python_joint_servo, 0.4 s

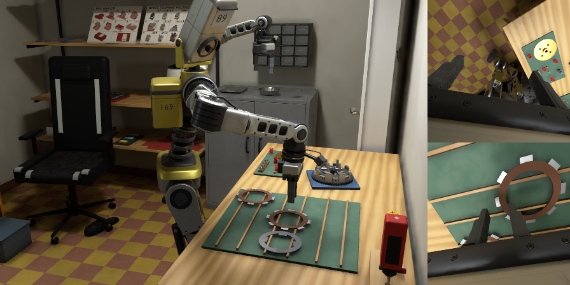R joints 50 97 -67 119 -93 73 -132, 302 -430 69, 1 1 -100, -43 -90 -1, 32. L joints 149 61 -124 100 -61 105 -125, 378 331 351, 0 0 -100, 35 -94 0, 110. Torso joints 468. Base. Camera -76 -1640 640, 11 95 -30, 99 -12 -1
right.servo_j([0.877, 1.701, -1.167, 2.068, -1.628, 1.271, -2.307])
right.gripper.move(0.032)
left.servo_j([2.602, 1.057, -2.159, 1.737, -1.060, 1.838, -2.179])
left.gripper.move(0.110)
torso.move(0.468)
base.move(0.000, 0.000, 0.000)

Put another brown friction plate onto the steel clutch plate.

right.servo_j([0.848, 1.700, -1.199, 2.052, -1.651, 1.217, -2.314])
